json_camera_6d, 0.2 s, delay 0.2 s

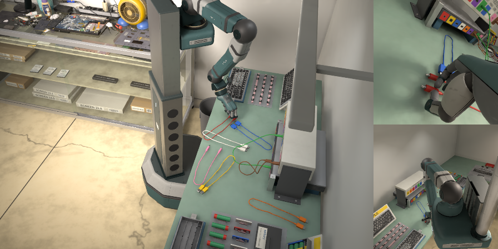R 229 -42 1858, 8 69 71, 51 59 -63, 0, tips 18 35 105, 19 56 104, 6 43 72. Base. Camera 1255, 0 -72 -69
{"arm": {"position": [0.229, -0.042, 1.858], "rotation": [0.858, -0.414, 0.304, 0.507, 0.588, -0.630], "gripper": 0.000, "thumb": [0.018, 0.035, 0.105], "index": [0.019, 0.056, 0.104], "middle": [0.006, 0.043, 0.072]}, "base": [0.000, 0.000, 0.000]}

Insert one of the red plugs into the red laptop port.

{"arm": {"position": [0.230, -0.038, 1.862], "rotation": [0.857, -0.414, 0.305, 0.509, 0.594, -0.623], "gripper": 0.011, "thumb": [0.017, 0.030, 0.107], "index": [0.017, 0.069, 0.110], "middle": [0.006, 0.043, 0.075]}, "base": [0.000, 0.000, 0.000]}
